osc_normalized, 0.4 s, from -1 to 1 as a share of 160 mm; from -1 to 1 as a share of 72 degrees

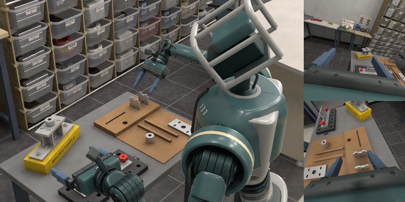R 490 -485 111, 29 71 -64, 93 -38 1, 76. L 395 318 363, 87 -46 -18, -46 -89 3, 110. Base. Camera -78 1122 1124, 27 -80 -54, -95 -31 0

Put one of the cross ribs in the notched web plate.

[0.004, -0.250, -0.064, -0.004, 0.009, 0.001, -0.38, 0.000, 0.000, 0.000, 0.000, 0.000, 0.000, -1.00, 0.000, 0.000, 0.000]
